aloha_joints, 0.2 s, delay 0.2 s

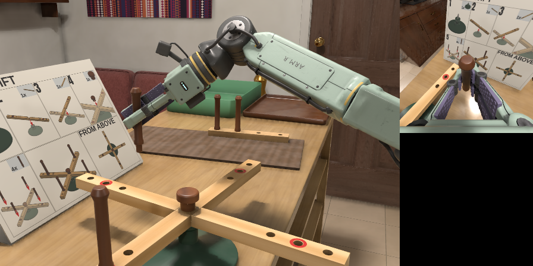R joints -93 101 70 96 115 70 -48, 736 466 192, 63 51 -59, 63 -77 0, 14. Torso joints 555. Base. Camera 172 966 400, 60 -74 -31, -78 -63 0
[-1.625, 1.770, 1.224, 1.684, 2.005, 1.217, -0.839, 0.11, 0.555, 0.000, 0.000, 0.000]

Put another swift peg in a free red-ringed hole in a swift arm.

[-1.585, 1.767, 1.268, 1.479, 2.058, 1.183, -0.800, 0.00, 0.555, 0.000, 0.000, 0.000]
